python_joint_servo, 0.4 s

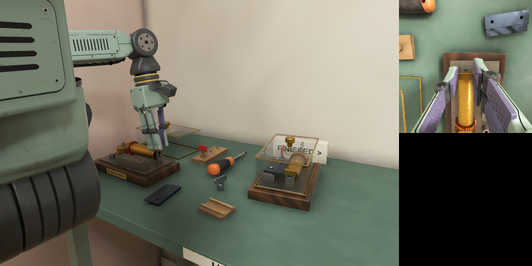R joints -78 110 85 101 60 88 74, 664 166 913, -3 -18 -98, -99 14 0, 22. Torso joints 594. Base. Camera 80 -282 1143, 84 47 -28, 48 -88 -3
arm.servo_j([-1.370, 1.913, 1.480, 1.766, 1.046, 1.542, 1.297])
arm.gripper.move(0.022)
torso.move(0.594)
base.move(0.000, 0.000, 0.000)

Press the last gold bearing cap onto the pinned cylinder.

arm.servo_j([-1.373, 1.911, 1.482, 1.771, 1.048, 1.540, 1.297])
arm.gripper.move(0.000)
